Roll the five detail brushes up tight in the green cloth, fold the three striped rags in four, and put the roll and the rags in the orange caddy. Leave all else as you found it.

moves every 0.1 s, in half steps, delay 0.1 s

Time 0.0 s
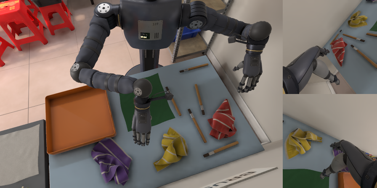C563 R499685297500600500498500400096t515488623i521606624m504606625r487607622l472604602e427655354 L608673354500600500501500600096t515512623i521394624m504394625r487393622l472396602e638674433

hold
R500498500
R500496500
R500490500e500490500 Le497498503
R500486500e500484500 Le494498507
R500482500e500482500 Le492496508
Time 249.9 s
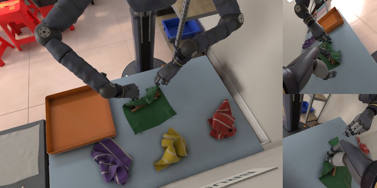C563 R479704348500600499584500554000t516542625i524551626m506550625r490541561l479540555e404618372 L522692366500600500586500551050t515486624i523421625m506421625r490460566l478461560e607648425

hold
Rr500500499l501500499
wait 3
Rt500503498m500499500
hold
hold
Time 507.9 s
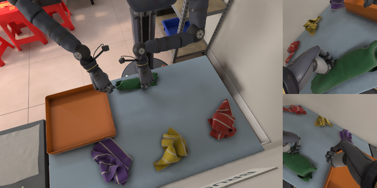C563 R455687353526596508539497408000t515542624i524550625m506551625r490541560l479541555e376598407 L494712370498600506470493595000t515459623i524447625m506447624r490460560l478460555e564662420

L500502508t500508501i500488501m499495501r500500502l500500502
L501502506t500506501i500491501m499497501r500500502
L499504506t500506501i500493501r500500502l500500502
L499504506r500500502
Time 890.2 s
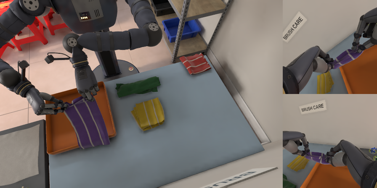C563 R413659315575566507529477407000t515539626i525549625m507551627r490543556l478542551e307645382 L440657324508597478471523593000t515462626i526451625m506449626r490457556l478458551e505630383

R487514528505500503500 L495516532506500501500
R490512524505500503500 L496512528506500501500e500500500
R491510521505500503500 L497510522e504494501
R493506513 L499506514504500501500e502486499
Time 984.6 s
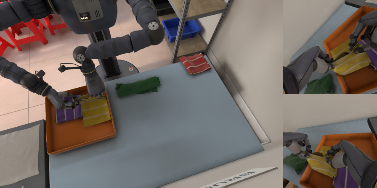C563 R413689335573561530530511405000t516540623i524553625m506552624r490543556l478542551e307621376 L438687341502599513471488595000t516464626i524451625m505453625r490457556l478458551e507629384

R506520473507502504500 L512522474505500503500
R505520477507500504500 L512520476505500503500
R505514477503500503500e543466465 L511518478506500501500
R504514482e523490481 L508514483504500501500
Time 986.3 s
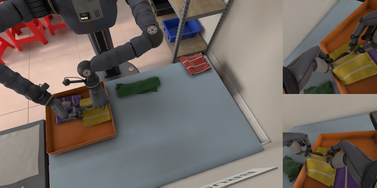C563 R416696326572561534529518406000t516540623i524553625m506552624r490543556l478542551e322611362 L442695332500598519471481594000t516464626i524451625m505453625r490457556l478458551e506633384

R504518482 L510518482504498501500
R504518482504500501500 L510520482
R504518482 L508520481501500502500
R504518482503500503500 L508520483503500503500
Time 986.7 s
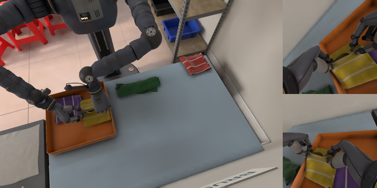C563 R418700322572560536529521407000t516540623i524553625m506552624r490543556l478542551e327612358 L443699328499598521470480593000t516464626i524451625m505453625r490457556l478458551e505635384

R504518482 L508520483504500501500
R504520482504500501500 L508520483
R504518484504500501500 L508520483502500500500
R501514486 L507518487
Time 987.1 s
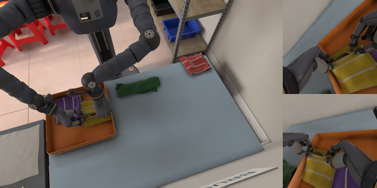C563 R419704318571560537530523407000t516540623i524553625m506552624r490543556l478542551e332613355 L444703324498597523471477593000t516464626i524451625m505453625r490457556l478458551e503638384

R500512490 L504512491502500500500
R499508494502502500500e500512498 L503508495502500500500
hold
hold
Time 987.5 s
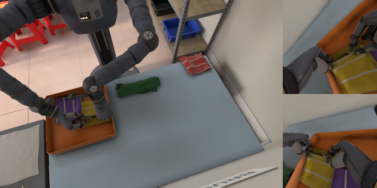C563 R419706317571559538529524407000t516540623i524553625m506552624r490543556l478542551e334615354 L445705322498597525471476593000t516464626i524451625m505453625r490457556l478458551e501639384

hold
hold
L502500499
R499500498
R499502496500500502500e498504501 L502502499
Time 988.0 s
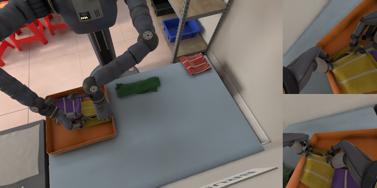C563 R419706317571559538529524407000t516540623i524553625m506552624r490543556l478542551e334615354 L445705322498597525471476593000t516464626i524451625m505453625r490457556l478458551e501639384

R501502496m500496498e496510501 L505502497
R501502496t500505498i499499499m500500499r500499502l500499501 L505500495t500486495i498503499m501501498r500501502l500501501
R499502496t499496500i500506500m501507500r500498506l501498505 L503500497t499498497i500493500m502490499r500502507l501502505
Rt499490501i500510500m501512501r500497507l501497506 L502504499t499506498i501486500m501483500r500502506
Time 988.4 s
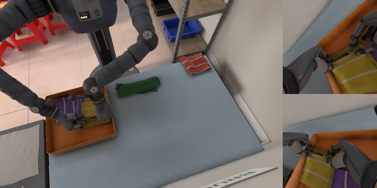C563 R420706316570560538529524407000t516540623i524554625m506553624r490542557l478541551e333616354 L445705321498597525471476593000t516463626i524450626m505452625r490458557l478458551e501638384

R499500498t499489502i500510501m501511502r500499507l501498507 Lt498509499i500485500m501484500r500501508
R500500498m500507501 Li499488500m500490501l500500502
R502500499r500501503 L500500500i499496500r500501503l500500502
R503500497t500499500r500500502e498506501 L501500496t500501500r500500501
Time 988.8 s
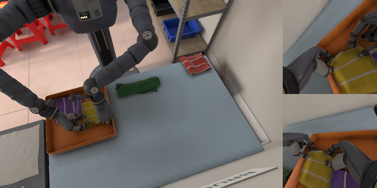C563 R419706315571560538529524407020t515529625i523564625m506564625r490540565l479539559e334617354 L445705321498597525471476593020t515471624i524435626m506435625r490460565l478460556e501639384

R502500490e502508499 L502498490l500500502
R504498482e509500496 L504496484
R505496477e516500491 L503494480
R506494475498498500500e512502494 L505494479498500500500l500501501
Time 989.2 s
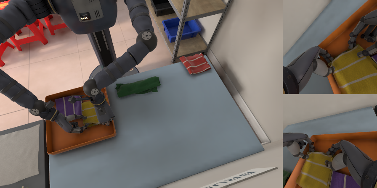C563 R420706312571560538529524407021t515529624i523565625m506565625r490540566l479539559e335617353 L446705318498597525471476593021t515471624i524435625m506435625r490460566l478460558e500639384

R506488475496500499500 L505488479496500501500
R503482480494500499500 L504482484493500503500l501501501
R502474484492500498500 L503474488491500504500
R500468490490500498500 L503470495489498504500
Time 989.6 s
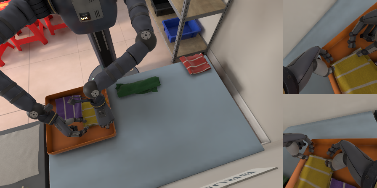C563 R421703307571561536529521407021t515529624i523565625m506565625r490540566l479539559e336617352 L447702314497598521471479593021t515471624i524435625m506435625r490460566l479461560e499638383

R499464494489500495500 L504466499487498503500
R497464495489500495500 L504466501487498503500
R497464497489500495500 L504466501487500503500
R499466498490500498500 L509468504487500503500e527484506
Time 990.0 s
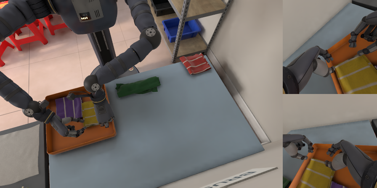C563 R421696305573561531530513405021t515529624i523565625m506565625r490540566l479539559e332615354 L447695313494599512471487595021t515471624i524436625m506435625r490460566l479461560e504636384

R499468498490500498500 L513470507487500503500e533480510
R498470500491500496500 L518474510489500504500e534488512
R496474501491500496500 L522476513489500502500e536494514
R495474503490500498500 L523476516491500502500e539492517
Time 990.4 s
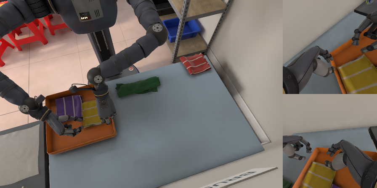C563 R420689305574562526530505405021t515529624i523565625m506565625r490540566l479539559e328614357 L451689315492600503471495596021t515471624i524436625m506435625r490460566l479461560e511632386

R495474503490500498500 L525476516491500502500
R497472503493500496500 L525478516489500502500
R495474503493500496500 L525478518490500500500
R495474503490500498500 L525478516492500500500
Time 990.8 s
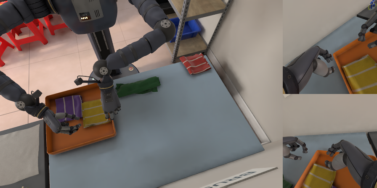C563 R419683305575562522530498405021t515529624i523565625m506565625r490540566l479539559e323614360 L456684318491599495471502596021t515471624i524436625m506435625r490460566l479461560e519631390

R496474501490500498500 L525478516491500502500
R496474501493500496500 L525478516491500502500
R495474503493500496500 L525478516489500502500
R497474503490500498500 L525478516489500502500
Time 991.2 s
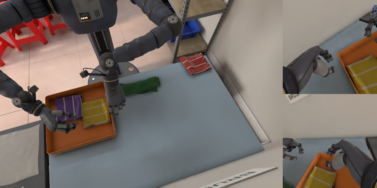C563 R418678305577562518529491405021t515529624i523565625m506565625r490540566l479539559e319615363 L461679321490599488471509595021t515471624i524436625m506435625r490460566l479461560e526630394

R495476503490500498500 L525478516491500502500e531486524
R495478503493500496500 L523478516492500500500e526484520
R495480503495500497500 L520482513492500500500
R498484501496500499500 L514488509
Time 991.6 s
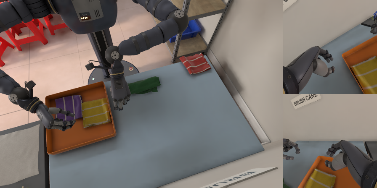C563 R417673306578561514529484406021t515529624i523565625m506565625r490540566l479539559e316616366 L466674324489597481471515594021t515471624i524436625m506435625r490460566l479461560e533628399

R500490500496500499500 L509492506498500501500
L506496501
hold
R500498500
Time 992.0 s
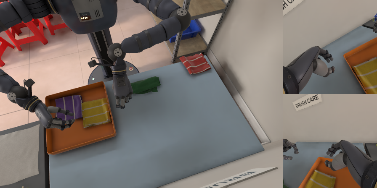C563 R417671306578561513529482406021t515529624i523565625m506565625r490540566l479539559e315616367 L468672325488597479471517594021t515471624i524436625m506435625r490460566l479461560e536627402

hold
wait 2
R503500503500500502500t500492500i500508500m500508500 L505500505t500509500i500491500m500491500
R505500505499500504500t500483500i500517500m500517500 L510500510500500498500t500517500i500483500m500483500
R512498511498502508500t500477500i500522500m500522500 L519502517502498499500t500522500i500478500m500478500
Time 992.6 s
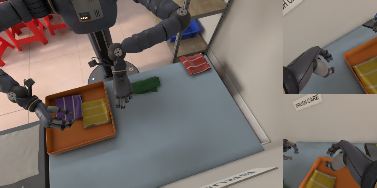C563 R418671306578562513529482406028t515526625i523569626m506569625r490540566l479539559e315616367 L469673326488597479471517594029t515475624i524431625m506431625r490460566l479461560e536627402

R517498516497502512500t500483500 L528502521
R522496521494502515500 L536502529504498499500
R525496526494502517500 L543502537507498497500
R528496529494504519500 L546502539507498497500
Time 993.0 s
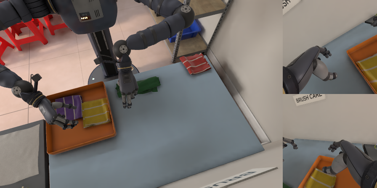C563 R421670310572569510529482406067t515506625i524588626m506588625r490540566l479539559e316613366 L475673331490598481469515594067t515494624i524412625m506412625r490460566l479461560e540627407

R529496527493504521500 L548502540504498499500e535488545
R529496527495504521500 L548504542506498499500
R529496527496504519500 L548504542507498497500
R530498530494504519500e527488482 L550504540507498497500
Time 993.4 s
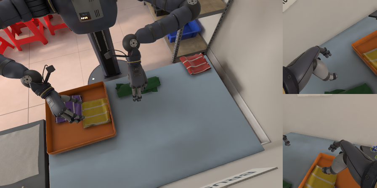C563 R427670316561579504529483406068t515505625i523588626m506588625r490540566l479539559e320608364 L486674340491599485468511594068t515495624i524412625m506412625r490460566l479461560e548626416

R530498530493502521500e529494480 L548504540507496497500
R530500531495502521500 L544506541507496497500
R532504532497502520500 L542508540
R535508537498502518500 L540510540504498499500
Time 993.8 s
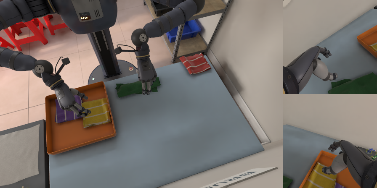C563 R433670322548588500530484406068t515505625i523588626m506588625r490540566l479539559e327605359 L496675349493599489466508594068t515495624i524412625m506412625r490460566l479461560e554625427

R538510542498502518500 L538512542507498497500
R539516546500502518500 L534514541507498497500
R539520546502502519500e576476474 L532516540504498499500
R539520546502502519500e581476478 L530516540504498499500
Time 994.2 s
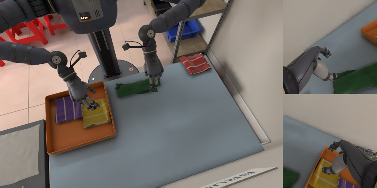C563 R440674331535594499530487406068t515505625i523588626m506588625r490540566l479539559e339601354 L504678358495600493465505593068t515495624i524412625m506412625r490460566l479461560e558625438

R541518546502502519500e585482481 L530516540504498499500
R540520548502502519500e586486483 L530516540504498499500
R540522548502500519500e589488488 L530518540504498499500
R538524548502500517500e590492494 L526520539504498499500
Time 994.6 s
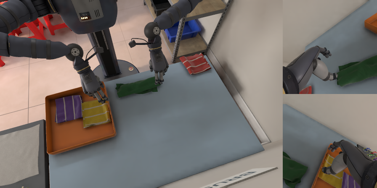C563 R449678341522598500530493405068t515505625i523588626m506588625r490540566l479539559e358597349 L511681367496600496463502593068t515495624i524412625m506412625r490460566l479461560e560626448

R537526545503502515500 L524522536
R533530543501502515500 L519524533502500499500
R530534540501500513500 L514528528502500499500
R526540537502500511500 L510534521
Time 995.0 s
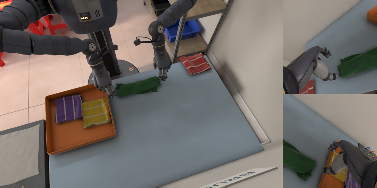C563 R456684351510599501530498405068t515505625i523588626m506588625r490540566l479539559e376597348 L516687374496600498463501593068t515495624i524412625m506412625r490460566l479461560e561626458

R521544532500500508500e543554491 L506536518
R518540527501500506500e529570490 L503532513
R513532522e520562494 L500526510
R509522516500500502500e515540497 L499518506
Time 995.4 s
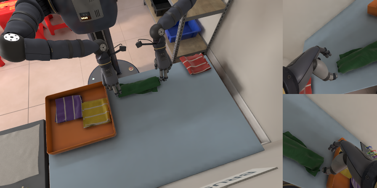C563 R460693358504600501530500405068t515505625i523588626m506588625r490540566l479539559e386607347 L517694378497600498463500593068t515495624i524412625m506412625r490460566l479461560e561628462

R506516510e511518498 L501510504
R503508505e510506502 L501506502
Re502502500
hold
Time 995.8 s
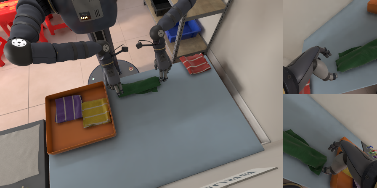C563 R462696359503600501530500405068t515505625i523588626m506588625r490540566l479539559e389613347 L517696379497600498463500593068t515495624i524412625m506412625r490460566l479461560e561628462

hold
hold
hold
R500502502t500496500i500505500m500505500 L500502500
R500504502t500490500i500510500m500510500 L498504500
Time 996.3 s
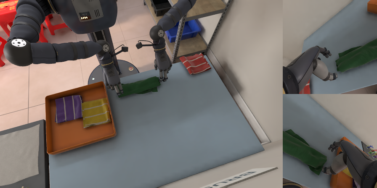C563 R461696359504600501530500405068t515505625i524588626m506588625r490540566l479539559e389613346 L517696379497600498463500593068t515495624i524412625m506412625r490460566l479461560e561628462

R499508504e502514500 L498508500
R499512504m500506500e497522497 L498510500502498500500
R499514506e497528497 L498514500
R499514506500502500500e497530497 L497516497
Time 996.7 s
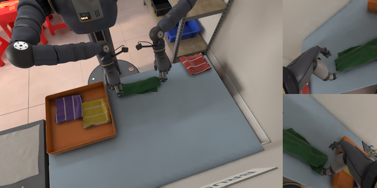C563 R461698360504600501530500405087t515495625i524598626m506598625r490540566l479539559e389615346 L517698378496600499462499592068t515495624i524412625m506412625r490460566l479461560e561629462

R498516508 L496518499
R499518506 L496516499
R499518506 L496516499
R499518506 L496518499
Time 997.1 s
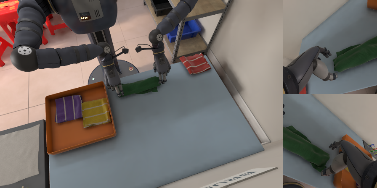C563 R461702362503600501529500404088t515495625i524598626m506598625r490540566l479539559e389621346 L516702378496600499462499592068t515495624i524412625m506412625r490460566l479461560e561630460

R499520504 L498520500
R500520502e500528502 L498520500
R500522502e496534501 L500520500
R498522501e492534500 L500522500
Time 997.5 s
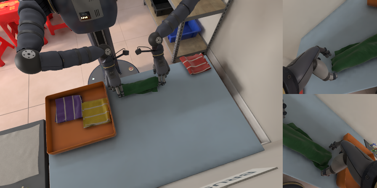C563 R461706362503600501529500404088t515495625i524598626m506598625r490540566l479539559e389625346 L516706378496600499462499592068t515495624i524412625m506412625r490460566l479461560e561632458

R500520500 L500522500e498504489
R500518500 L498518500
R500514500 L498512500
R500510500 L500510500
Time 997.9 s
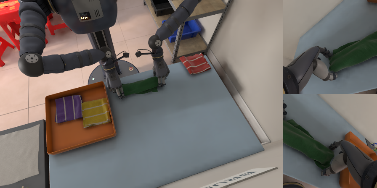C563 R461711363503600501529500404088t515495625i524598626m506598625r490540566l479539559e389630346 L515711378496600499462499592068t515495624i524412625m506412625r490460566l479461560e560633456

L500504500
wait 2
L500500500
R500502500 L500502500
R500504500 L500504500
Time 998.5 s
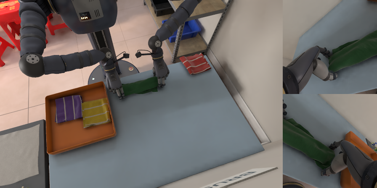C563 R461711362503600501529500404088t515495625i524598626m506598625r490540566l479539559e389631347 L515711378496600499462499592068t515495624i524412625m506412625r490460566l479461560e560634456

R500504500 L500504500
R500504500t500504500i500496500m500495500 L500504500t500494500i500505500m500505500
R500504500
Rt500504500i500496500m500495500 Lt500494500i500505500m500505500
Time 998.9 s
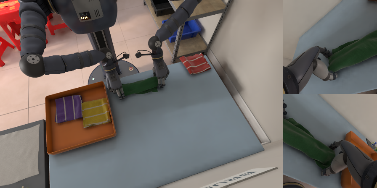C563 R461712362504600501529500404086t515496625i524597626m506598625r490540566l479539559e389632347 L516712378497600499462500592066t515494624i524413625m506412625r490460566l479461560e560634456

R500504502t500504500i500496500m500494501 L500504502502500500500t500495500i500505500m500505500
R500506502t500504500i500496500 Lt500496500i500505500m500505500
Rt500504500i500496500m500494501 Lt500496500i500505500
R498504501t500504500i500496500 Lt500496500i500505500m500505500
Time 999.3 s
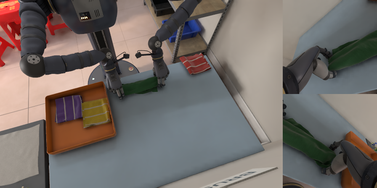C563 R461712362504600500529499404077t515502625i523591626m506595625r490540566l479539559e389632347 L516712378497600499462500592053t515487624i524420625m506417625r490460566l479461560e560634456

Rt500504500i500496500m500495500 L500506502t500496500i500505500m500505500
Rt500504500i500496500m500495500 Lt500496500i500505500
Rt500504500i500496500m500495500 Lt500496500i500505500m500504500
Ri500496500m500495500 Li500505500m500504500
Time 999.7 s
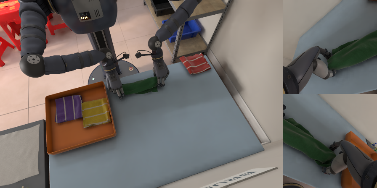C563 R461712362504600500529499404069t515505625i523587626m507593625r490540566l479539559e389632347 L516712378497600499462500592044t515482624i524426625m506421625r490460566l479461560e560634456

Rt500504500i500496500m500495500 L500506502t500496500i500505500m500504501
Rt500504500i500496500m500495501 Li500506500m500504501
Rt500504500i500495500m500495501 Lt500496500m500504500
Rt500504500i500495500m500495501 Lt500496500i500506500m500505500
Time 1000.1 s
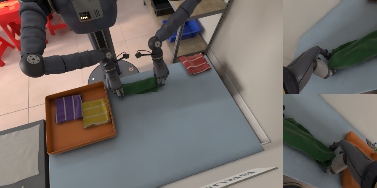C563 R461712362504600501529500404063t515508625i523582626m507589625r490540566l479539559e389632347 L516712378497600499462500592036t515478624i524431626m506424625r490460566l479461560e560634456

Rt500504500i500495500m500495500 Lt500496500i500506500m500505500
Rt500504500i500495500 Lt500496500i500506500m500504500
Rt500504500i500495500m500495500 Lt500496500i500507499m500505500
Rt500504500i500494500m500495500 L499504504t500496500i500508499
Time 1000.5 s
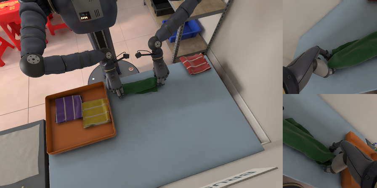C563 R461712362504600500529499404054t515512625i523576626m507586625r490540566l479539559e389632347 L516712377497600499462500592027t515475624i524436626m506429625r490460566l479461560e560634456

Rt500504500i500494500 Lt500496500i500507499m500504500
Rt500504500i500494500m500495500 Lt500496500i500506500m500504500
Rt500504500i500494500m500495501 L500506500t500495500i500505500m500504500
Rt500505500i500494500 Lt500495500i499505500m500504500
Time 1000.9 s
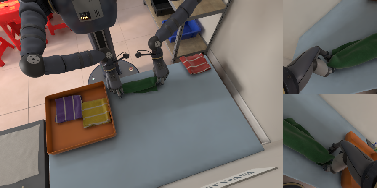C563 R461712363504600501529500404047t515514625i523569626m507582625r490540566l479539559e389632347 L515712378497600499462499592017t515471625i524443625m506434625r490460566l479461560e560634456

Rt500505500i500494500m500495500 L500504500t500494500i499506500m500504501
Rt500505500i500493500m499495500 Lt500493499i499507499m500504500
R500506502t500505500i500493500m499495500 Lt500493499i500507498m500505500
Rt500506500i500492499m500495500 Lt500492499m500505500
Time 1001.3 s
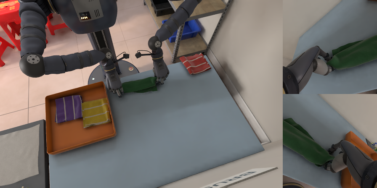C563 R461712362504600501529500404038t515518625i523564626m507578625r490540566l479539559e389632347 L515712378497600499462499592009t515468625i524447626m506439625r490460566l479461560e560634456

Rt500506500i500491499m500495500 Lt500497499i499503499m500505500
Rt500506500i500491499m500495500 Lm500505500
Rt500506499i500493499m500495500 L502506500m500505500
R500504500t500507499i500493499m500495500 Lm500505500
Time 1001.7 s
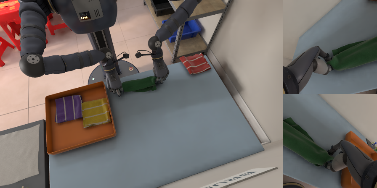C563 R461712363504600501529500404027t515522625i524556626m506572625r490540566l479539559e389632347 L515712378496600499462499592002t514465625i524450626m506446625r490460566l479461560e560634456

Rt500508499i500493499m500495500 Lm500505500
Rm500495500 L500506502m500504500
R500504500t501505500i499496499m500495500 Lt501493498i499503499m500501499
Rt501505500m500495500 Lt502487497i498506498m499503498r500500497l500500498
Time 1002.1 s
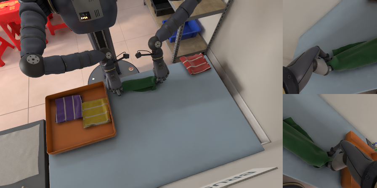C563 R461712363504600501529500404014t514529624i524549625m506566625r490540566l479539559e389632347 L515712378497600499462499592000t514466624i524450625m506452625r490460566l479461560e560634456

Rt501505500m500496500 Lt502482495i497509497m499505497
Rt501506500m500495500 Lr500500497l501500497
Rt501507500m500495500 Lt502483494i498509496r500500497l501499497
Rt501507499m500495500 L502506499i498510496m500506497r500500497
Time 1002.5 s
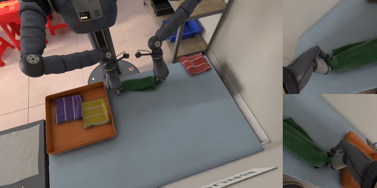C563 R461712363504600501529500404008t514531625i524548625m506560625r490540566l479539559e389632347 L515712378496600499462499592000t514463624i523450626m506451625r490460563l479461558e560634456

Rt500508499m500495500 Lr500500497l500500498
Rt500509499m500495500 Lr500500497l500500498
Rm500495500 Lt502483494m499507496l500500498
Rt501509499m500495500 Lr500499497l500499498
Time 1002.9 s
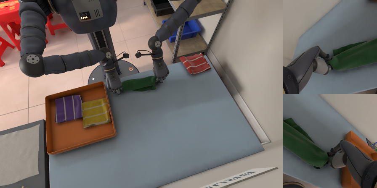C563 R461712363504600501529500404001t514535625i524548625m506554625r490540566l479539559e389632347 L515712378496600499462499592000t515463624i525451625m507451625r490460560l479460554e560634456

Rt501510499m500495500 Ll500499498
R501504496t501506498m500499499 Lm498507497
Rt501513496i499495498m500496498r500500499 Lr500499499l500499499
R500504498t502519493i497492497m499493496r500500497l500500498 Ll500499499
